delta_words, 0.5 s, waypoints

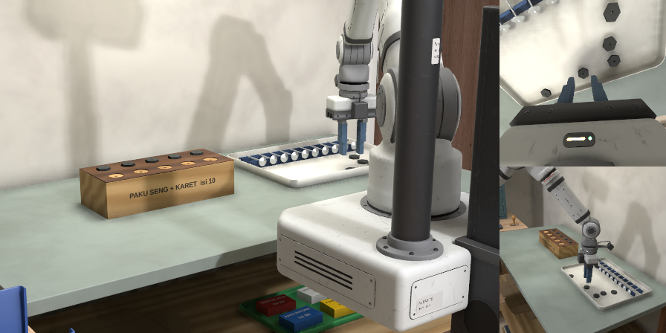R 230 450 1828, 0 100 -1, 95 0 32, 31. Base. Camera 506, 0 26 97, 100 0 0

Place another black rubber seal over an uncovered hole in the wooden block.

R right 2 down 38 ccw 1 B500500500
